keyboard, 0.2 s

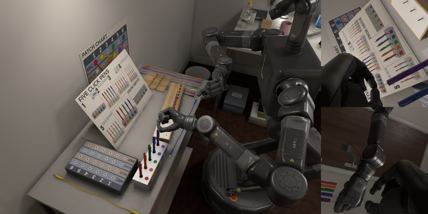R 178 681 765, -87 22 -44, 37 -28 -88, 4, tips 15 33 124, 16 61 125, 6 43 75, -10 40 66, -21 39 60. L -16 739 643, -93 33 -14, 13 -7 -99, 0, tips 18 -38 107, 19 -53 108, 6 -44 69, -10 -41 61, -21 -40 55. Base. Camera 1695, 0 70 71, 100 0 0

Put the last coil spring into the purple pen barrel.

L> f8
